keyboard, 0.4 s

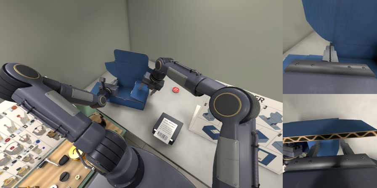R 29 565 468, -35 93 11, 89 36 -26, 65. L -170 591 564, 25 30 92, 96 0 -27, 2. Base. Head 33 52. Camera 666, 0 79 62, 100 0 0

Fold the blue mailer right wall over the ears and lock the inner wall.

R> a16 f28 w8 i4 l6 L> x2
